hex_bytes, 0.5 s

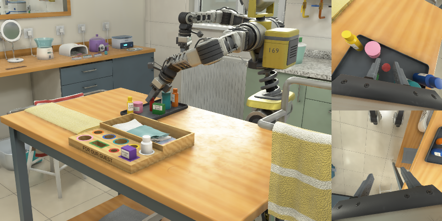R 103 370 2030, 0 100 0, -29 -1 -96, 75. L -63 490 1692, -51 82 26, 47 0 88, 36. Base. Camera 553, 0 31 95, 100 -1 0

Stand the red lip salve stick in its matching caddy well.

80080080080080080051B7DA7F9837800800800B32800800800
